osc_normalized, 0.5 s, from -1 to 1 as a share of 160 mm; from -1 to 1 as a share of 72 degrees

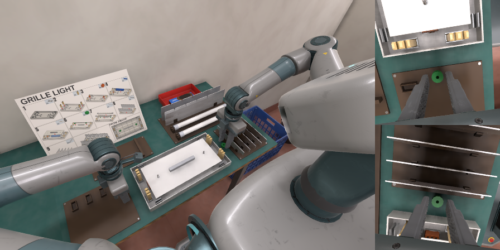R 428 -223 32, 0 0 -100, -100 -3 0, 35. L 413 253 37, 0 0 -100, -100 -3 0, 34. Base. Camera 54 221 734, 57 -37 -73, -51 -86 3

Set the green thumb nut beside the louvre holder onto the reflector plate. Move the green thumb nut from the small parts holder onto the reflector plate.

[-0.001, 0.000, -0.095, 0.000, 0.000, 0.000, 0.45, 0.001, 0.000, -0.095, 0.000, 0.000, 0.000, 0.46, 0.000, 0.000, 0.000]
